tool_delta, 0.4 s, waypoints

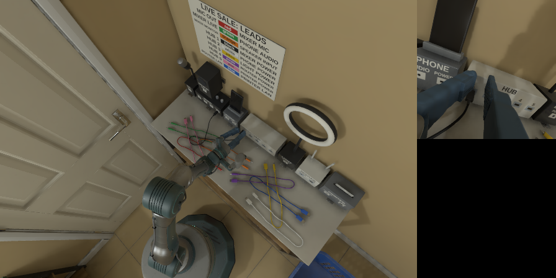R 12 1106 465, 73 14 67, 69 -11 -72, 20. Base. Camera 2046, -13 92 37, 99 14 0

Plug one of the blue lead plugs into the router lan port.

R492660473449491507520
